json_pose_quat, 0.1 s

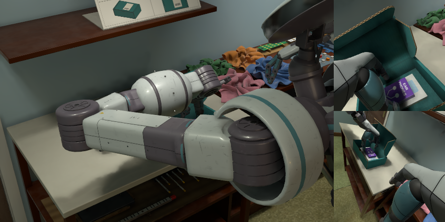R 524 -433 981, -13 7 -99, 79 61 -6, 119, tips 21 -14 152, 30 125 155, 5 130 154. L 649 -60 882, 2 -9 -100, -100 -6 -1, 44, tips 21 -14 153, 21 -102 154, 8 -55 93. Base. Camera -398 752 1732, 71 -48 -52, -57 -82 -2
{"right": {"position": [0.524, -0.433, 0.981], "rotation": [0.073, -0.443, -0.893, -0.001], "gripper": 0.119, "thumb": [0.021, -0.014, 0.152], "index": [0.030, 0.125, 0.155], "middle": [0.005, 0.130, 0.154]}, "left": {"position": [0.649, -0.060, 0.882], "rotation": [0.027, 0.728, -0.684, 0.038], "gripper": 0.044, "thumb": [0.021, -0.014, 0.153], "index": [0.021, -0.102, 0.154], "middle": [0.008, -0.055, 0.093]}, "base": [0.000, 0.000, 0.000]}

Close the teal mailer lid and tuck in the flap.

{"right": {"index": [0.030, 0.130, 0.153], "middle": [0.005, 0.129, 0.154]}, "left": {"position": [0.638, -0.061, 0.907], "rotation": [0.023, 0.728, -0.684, 0.031], "thumb": [0.021, -0.013, 0.153], "middle": [0.009, -0.055, 0.092]}}
